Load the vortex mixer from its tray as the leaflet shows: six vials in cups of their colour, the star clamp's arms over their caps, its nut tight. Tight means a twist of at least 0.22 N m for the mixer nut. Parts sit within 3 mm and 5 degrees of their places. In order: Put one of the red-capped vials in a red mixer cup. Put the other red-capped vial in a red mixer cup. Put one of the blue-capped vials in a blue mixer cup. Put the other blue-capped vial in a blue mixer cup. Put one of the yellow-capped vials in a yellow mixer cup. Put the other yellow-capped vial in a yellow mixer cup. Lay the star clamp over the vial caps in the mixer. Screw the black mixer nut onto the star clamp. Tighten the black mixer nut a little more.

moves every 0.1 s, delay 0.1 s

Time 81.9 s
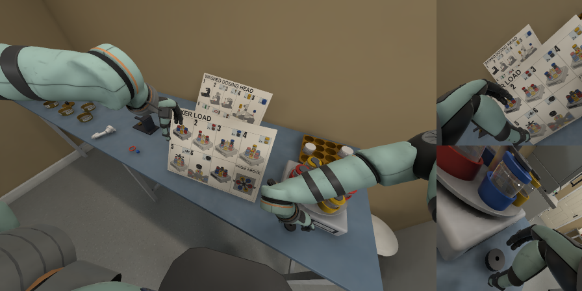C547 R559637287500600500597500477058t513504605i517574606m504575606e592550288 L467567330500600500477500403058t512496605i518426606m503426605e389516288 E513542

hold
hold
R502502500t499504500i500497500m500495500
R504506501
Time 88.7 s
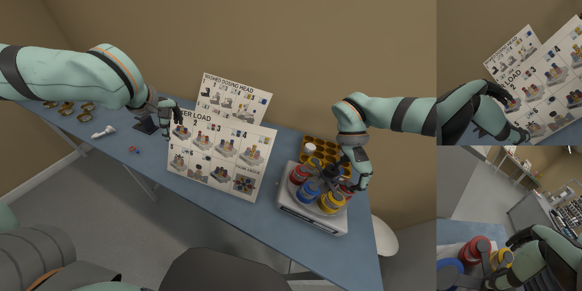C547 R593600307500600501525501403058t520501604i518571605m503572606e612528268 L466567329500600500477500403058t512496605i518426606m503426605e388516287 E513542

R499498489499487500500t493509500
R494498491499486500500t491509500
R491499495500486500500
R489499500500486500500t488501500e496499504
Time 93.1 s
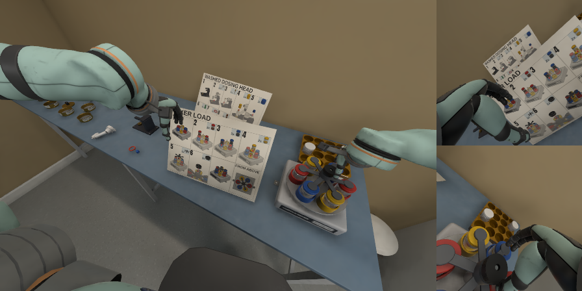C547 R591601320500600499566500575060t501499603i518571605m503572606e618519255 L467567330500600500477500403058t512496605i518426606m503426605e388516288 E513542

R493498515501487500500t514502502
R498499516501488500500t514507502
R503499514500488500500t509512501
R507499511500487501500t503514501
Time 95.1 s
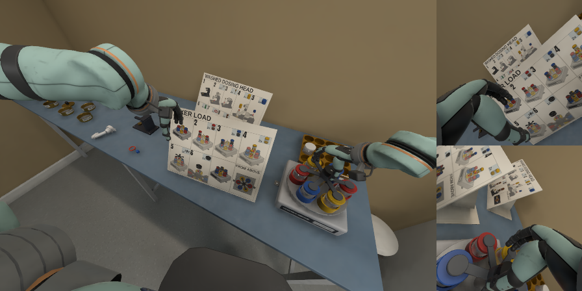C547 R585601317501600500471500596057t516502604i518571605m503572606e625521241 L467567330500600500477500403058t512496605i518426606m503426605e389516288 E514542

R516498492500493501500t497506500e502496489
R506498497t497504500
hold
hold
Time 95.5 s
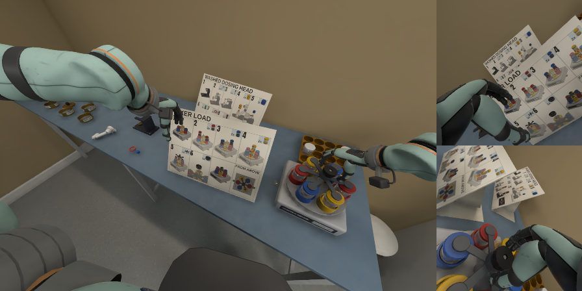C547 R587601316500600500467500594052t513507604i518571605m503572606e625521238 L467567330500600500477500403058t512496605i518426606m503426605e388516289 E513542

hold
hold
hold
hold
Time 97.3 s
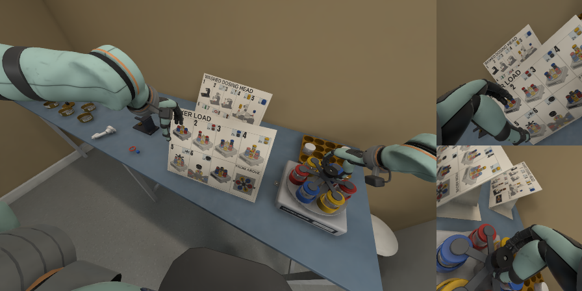C547 R587601316500600499485501599034t512514605i518561606m503560606e626522238 L467567330500600500477500403058t512496605i518426606m503426605e389516288 E513542

R501498499501550500500t501509499i499494499m500496498
R500498499501552500500
R499498499501552499500e479491543
R500498499500552499500
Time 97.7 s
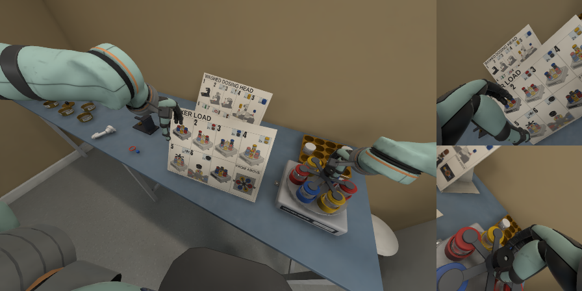C547 R587601316499600500558500581032t511516604i518560606m503560606e621521251 L467567330500600500477500403058t512496605i518426606m503426605e389516288 E513542

R500498499500552499500
R499498499500552499500t505508499m500498499
R499498499499552499500
R498498499499552499500t509508499
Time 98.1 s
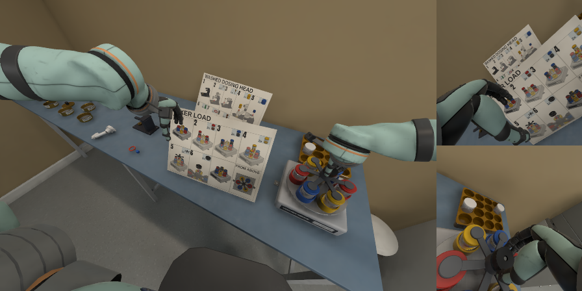C547 R588601316500600500599500517032t508515604i518560606m503559605e611521267 L467567330500600500477500403058t512496605i518426606m503426605e389516288 E513542

R498499499500553499500
R499499499500552500500
R499499498499552500500
R498498497499549500500
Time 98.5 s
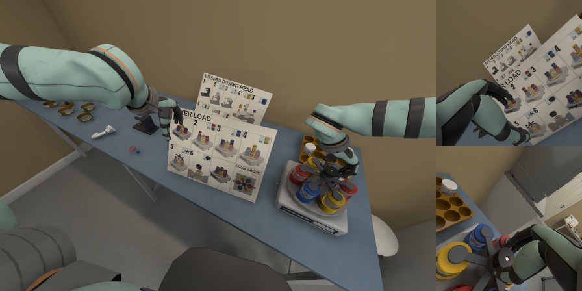C547 R588601316501600500576500435031t514517604i518560606m503562605e605525274 L466567329500600500477500403058t512496605i518426606m503426605e388516287 E513542

R498498497500530500500t501506499m500494499
R498498498500511500500
hold
hold
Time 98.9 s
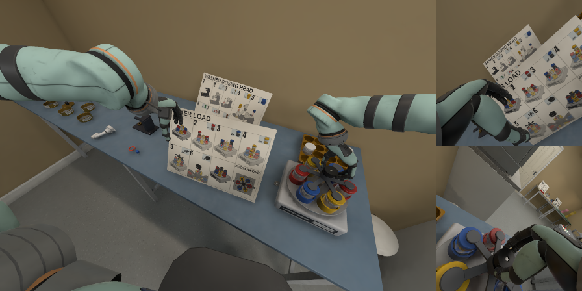C547 R588601316501600500563499423032t512516604i518560606m503561606e604528276 L466567329500600500477500403058t512496605i518426606m503426605e388516287 E513542

R497498498500503501500t505510498i499493498
R497498498500507501500t505521495i499485496m500490497
R497498498500515500500t506533488i498478492m501486495
R498498499500522500500t507534487i498477491
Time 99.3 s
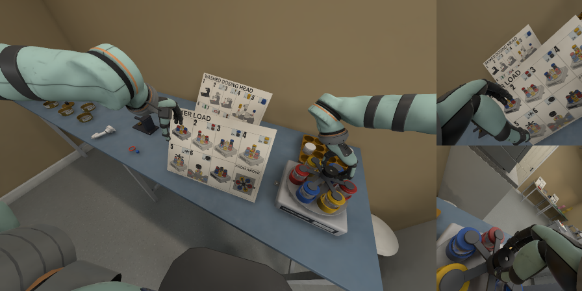C547 R587601316501600500554500416030t511517604i519559605m503560606e604529276 L466567330500600500477500403058t512496605i518426606m503426605e388516288 E513542

R498498499500525501500t508535487i498475491m501485495
R497498498500526501500i498476491m500484495
R497498498500526501500t510535486
R496498499500526500500
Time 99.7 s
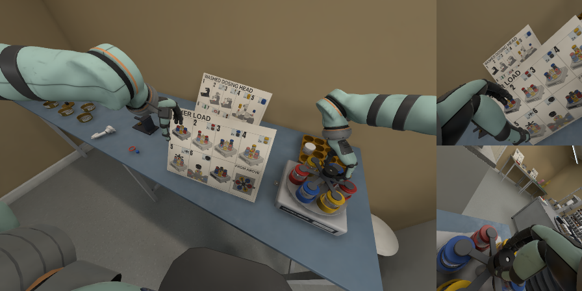C547 R588601316500600500519500402029t511518604i518558605m504561606e606533276 L466567330500600500477500403058t512496605i518426606m503426605e388516288 E514542

R494498499500524500500
R494498499500521501500
R494498500500513501500
hold
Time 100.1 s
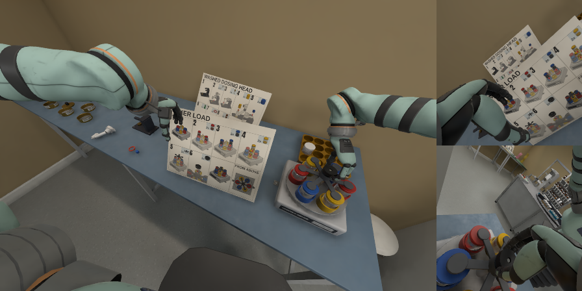C547 R588601316501600499492500400028t509518604i517557605m504561606e608536275 L466567330500600500477500403058t512496605i518426606m503426605e387516288 E513542

hold
Rt509527491i499484495m500487496
R493497500501502501500t503510499i500494499m500495499
Rt500499500i500501500m500501500
R494497500500501500500t500499500i499501500
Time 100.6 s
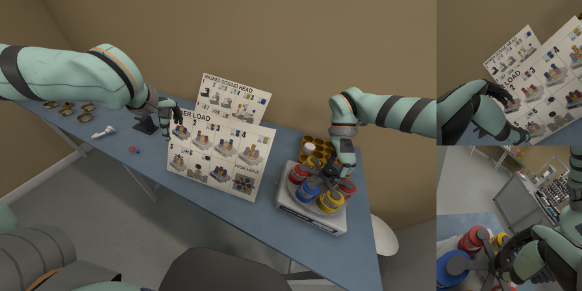C547 R587601316500600500490500400032t509516604i519559605m504563606e609537274 L466567330500600500477500403058t512496605i518426606m503426605e388516288 E513542

Rt500499500i499501500m500501500
R496496500t500498500i499501500m500502500
R497488500501499501500t500494499i499504499m500505499
R498479499501497501500t502491499i499510499m500509499
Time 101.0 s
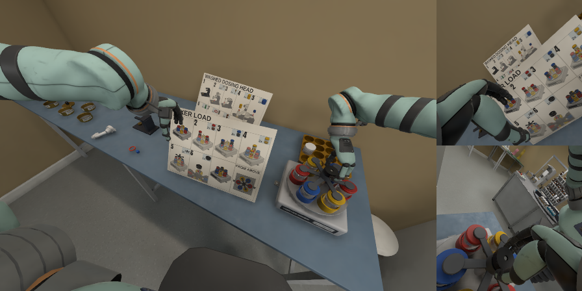C547 R587598316500600500491500400041t509512604i518564605m504566606e609535274 L467567330500600500477500403058t512496605i518426606m503426605e388516288 E514542

R499470496500493500500t503489500i499515499m499511499
R499465491500490500500t503493500i500510500m499507499
R497467482500488500500t502497501i500503501
R496472473499488500500
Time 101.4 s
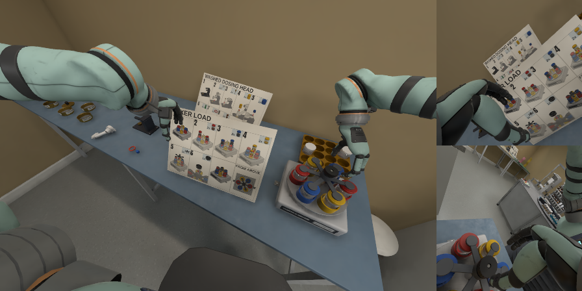C547 R587586312501600501504501400059t512504604i517576605m503575605e609525270 L467567330500600500477500403058t512496605i518426606m503426605e389516288 E514542

R495479467499488500500
R495485466499488501500i500499500
R496491472499491501500
R497494479499494500500
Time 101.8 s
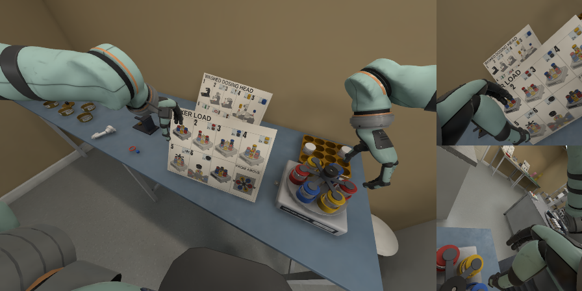C547 R584579298500600501522501402058t513504605i517574606m503575605e614519262 L467567330500600500477500403058t512496605i518426606m503426605e389516288 E513542

R498497488499496500500
hold
R500499499
hold
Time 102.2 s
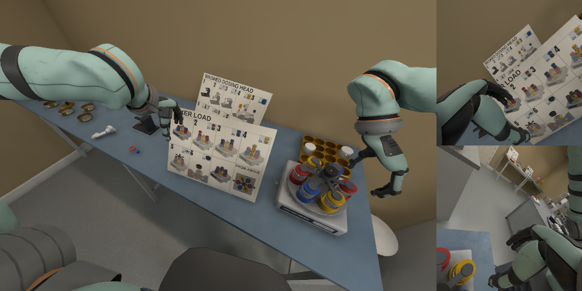C547 R584579296500600500524500403058t513504605i517574606m503575605e614518260 L467567330500600500477500403058t512496605i518426606m503426605e389516288 E514542

hold
hold
hold
hold
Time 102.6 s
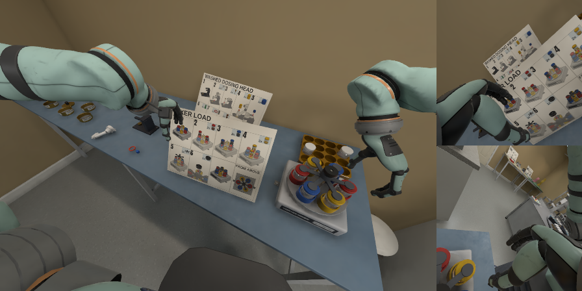C547 R584579296500600500524500403058t513504605i517574606m503575605e614518260 L467567330500600500477500403058t512496605i518426606m503426605e389516288 E513542

hold
hold
hold
